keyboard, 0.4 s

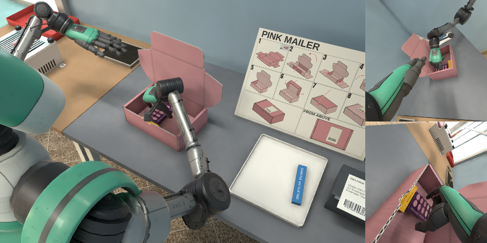R -117 757 785, 20 94 26, -80 0 60, 50, tips 15 3 125, 15 91 126, 7 44 68, -10 41 60, -21 40 54. L -314 603 876, 24 97 -6, -95 25 21, 29, tips 56 -104 74, 27 -143 97, 4 -154 102, -18 -145 97, -40 -124 85. Base. Camera 783, -4 72 69, 100 5 0

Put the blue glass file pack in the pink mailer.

R> d2 r23 s1 z5 thumb 0 -1 -1 index 0 1 0 middle 0 0 3 ring 0 -1 2 little 1 -1 3 L> x1
